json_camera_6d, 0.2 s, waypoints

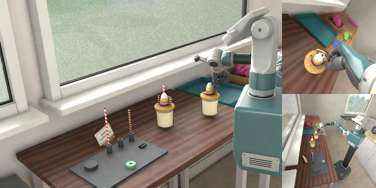R 387 -31 1780, -1 91 42, 53 -35 77, 1, tips 15 36 125, 16 59 125, 6 44 73, -10 40 65, -21 39 58. Base. Camera 816, -6 -93 -37
{"arm": {"position": [0.387, -0.031, 1.780], "rotation": [-0.845, -0.233, 0.480, 0.534, -0.353, 0.768], "gripper": 0.001, "thumb": [0.015, 0.036, 0.125], "index": [0.016, 0.059, 0.125], "middle": [0.006, 0.044, 0.073], "ring": [-0.010, 0.040, 0.065], "little": [-0.021, 0.039, 0.058]}, "base": [0.000, 0.000, 0.000]}

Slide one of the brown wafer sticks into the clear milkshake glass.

{"arm": {"position": [0.387, -0.032, 1.780], "rotation": [-0.845, -0.233, 0.480, 0.534, -0.353, 0.768], "gripper": 0.005, "thumb": [0.015, 0.033, 0.125], "index": [0.015, 0.063, 0.125], "middle": [0.006, 0.043, 0.073], "ring": [-0.010, 0.040, 0.064], "little": [-0.021, 0.039, 0.059]}, "base": [0.000, 0.000, 0.000]}
